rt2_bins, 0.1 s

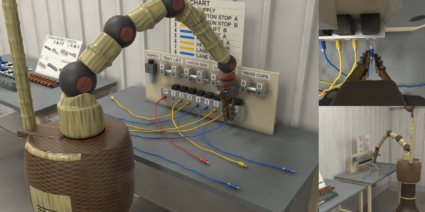R 652 -401 90, 18 -5 -98, -25 -97 0, 14. Base. Camera -930 -726 805, 85 37 -38, 39 -92 -2

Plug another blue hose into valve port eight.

0 132 127 128 129 126 128 255 128 128 128
